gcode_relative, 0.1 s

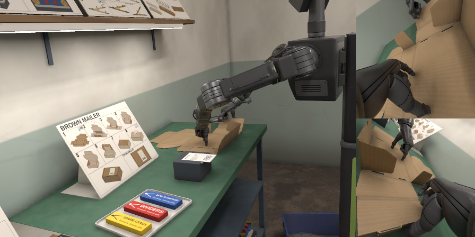R 551 -206 39, 7 16 -98, 56 81 17, 32, tips 12 8 91, 13 70 92, 5 37 63, -8 34 56, -18 33 50. L 550 60 13, 0 0 -100, -60 80 0, 48, tips 11 2 104, 13 -81 105, 5 -36 62, -8 -34 56, -18 -33 50. Base. Camera -210 1387 517, 55 -80 -24, -83 -54 -9

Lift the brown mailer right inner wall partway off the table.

T1 G91 G1 X-0.6 Y12.7 Z15.1 A0.0 B0.0 C0.0 S31.7
T2 G91 G1 X0.0 Y0.0 Z0.0 A0.0 B0.0 C0.0 S32.7
